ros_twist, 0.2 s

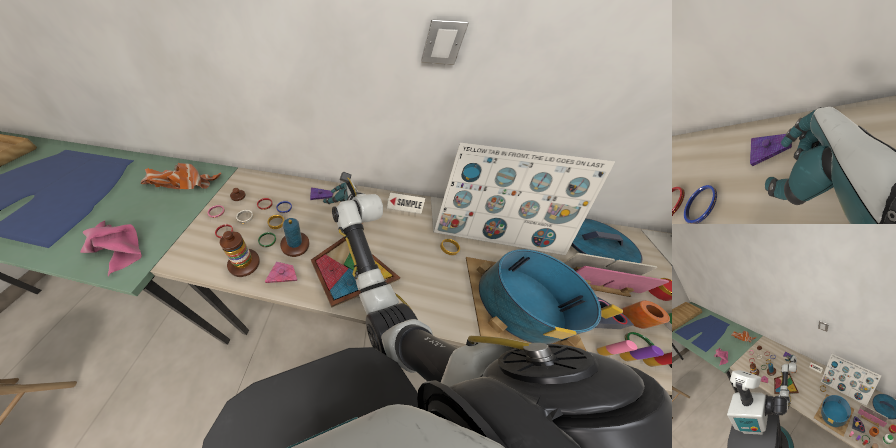R 670 -204 75, 55 59 -58, 72 -69 -1, 29, tips 15 16 125, 15 77 126, 7 43 74, -10 40 66, -21 39 60. Base. Head -18 47. Camera 92 -28 621, 62 -21 -76, -31 -95 1

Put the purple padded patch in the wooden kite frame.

twist: {linear: {x: 0.159, y: -0.046, z: -0.001}, angular: {x: -0.04, y: 0.07, z: -0.54}}
gripper: {position: 0.029}
thumb: {thumb_x: 0.000, thumb_y: 0.000, thumb_z: 0.000}
index: {index_x: 0.000, index_y: 0.000, index_z: 0.000}
middle: {middle_x: 0.000, middle_y: 0.000, middle_z: 0.000}
ring: {ring_x: 0.000, ring_y: 0.000, ring_z: 0.000}
little: {little_x: 0.000, little_y: 0.000, little_z: 0.000}
cmd_vel: {linear: {x: 0.000, y: 0.000}, angular: {z: 0.00}}
head: {pan: 0.00, tilt: 0.00}
